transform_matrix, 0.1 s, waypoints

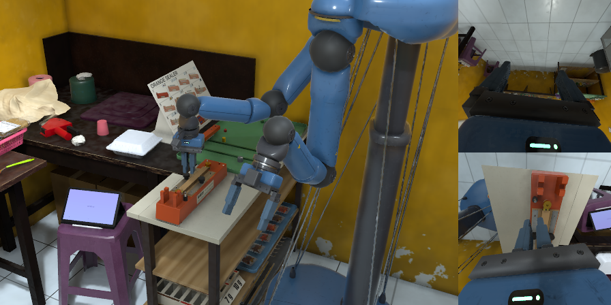R 501 162 169, 1 0 -100, 100 7 1, 13. L 228 545 278, 23 51 -83, -91 41 0, 94. Base. Camera 35 1485 932, 22 -87 -45, -97 -25 2
right matrix: -0.065 0.998 0.007 0.501 0.998 0.065 -0.001 0.162 -0.001 0.007 -1.000 0.169; gripper: 0.013
left matrix: -0.335 -0.913 0.233 0.228 -0.754 0.408 0.514 0.545 -0.564 -0.003 -0.825 0.278; gripper: 0.094
base: 0.000 0.000 0.000

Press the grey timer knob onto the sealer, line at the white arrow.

right matrix: -0.073 0.997 0.000 0.482 0.997 0.073 0.004 0.069 0.004 0.000 -1.000 0.146; gripper: 0.036
left matrix: -0.347 -0.910 0.227 0.228 -0.752 0.415 0.512 0.544 -0.560 0.007 -0.828 0.278
base: 0.000 0.001 0.000
